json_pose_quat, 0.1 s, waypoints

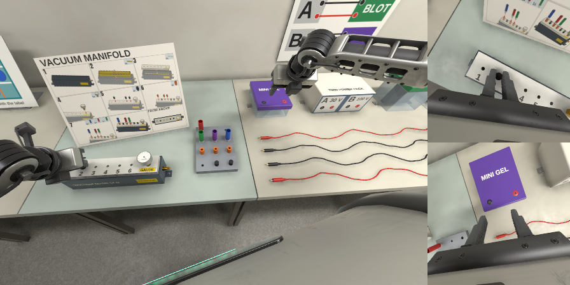R 498 -387 164, 43 -16 -89, -35 -94 0, 50. L 458 271 96, 48 1 -88, 2 -100 0, 13. Base. Head -18 54. Camera 110 -23 538, 56 -18 -81, -31 -95 0
{"right": {"position": [0.498, -0.387, 0.164], "rotation": [0.041, 0.957, -0.171, 0.232], "gripper": 0.050}, "left": {"position": [0.458, 0.271, 0.096], "rotation": [0.004, -0.968, -0.012, -0.250], "gripper": 0.013}, "base": [0.000, 0.000, 0.000], "head": [-0.314, 0.943]}

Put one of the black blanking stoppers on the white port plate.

{"right": {"position": [0.498, -0.387, 0.165]}, "left": {"position": [0.458, 0.271, 0.098], "gripper": 0.000}}
